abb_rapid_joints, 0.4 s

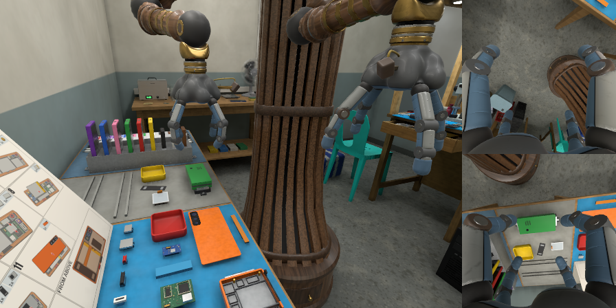R joints 98 60 -127 122 44 -80 70, 395 -395 153, -1 -1 -100, 85 -53 0, 124, tips 0 -72 179, 71 0 179, 0 71 179, -71 0 179. L joints -80 46 89 99 -46 -97 74, 587 15 214, 0 0 -100, 0 -100 0, 195, tips 0 110 179, 110 0 179, 0 -110 179, -110 0 179. Torso joints 611. Base. Camera 1037 -287 362, -93 -1 -37, -2 100 2
T_ROB_R: MoveAbsJ [97.8,59.8,-127.0,121.6,44.3,-80.2,70.4], vmax, fine, tool0;
T_ROB_R: g_MoveTo 123.7;
T_ROB_R: Set_thumb [0.0,-72.3,179.1];
T_ROB_R: Set_index [70.7,0.0,178.6];
T_ROB_R: Set_middle [0.0,71.1,178.6];
T_ROB_R: Set_ring [-70.7,0.0,178.6];
T_ROB_L: MoveAbsJ [-79.5,45.6,88.6,98.9,-46.0,-97.2,74.1], vmax, fine, tool0;
T_ROB_L: g_MoveTo 195.4;
T_ROB_L: Set_thumb [0.0,109.7,178.8];
T_ROB_L: Set_index [109.8,0.0,178.8];
T_ROB_L: Set_middle [0.0,-109.8,178.8];
T_ROB_L: Set_ring [-109.8,0.0,178.8];
Set_torso [610.7];
Set_base [0.0,0.0,0.0];

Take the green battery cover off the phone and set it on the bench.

T_ROB_R: MoveAbsJ [96.8,56.3,-131.3,112.3,40.6,-72.8,68.5], vmax, fine, tool0;
T_ROB_R: g_MoveTo 109.6;
T_ROB_R: Set_thumb [0.0,-63.0,178.1];
T_ROB_R: Set_index [57.3,0.0,177.6];
T_ROB_R: Set_middle [0.0,57.6,177.6];
T_ROB_R: Set_ring [-57.3,0.0,177.6];
T_ROB_L: MoveAbsJ [-79.5,45.5,88.6,99.0,-45.9,-97.3,74.1], vmax, fine, tool0;
Set_base [0.1,0.0,0.0];
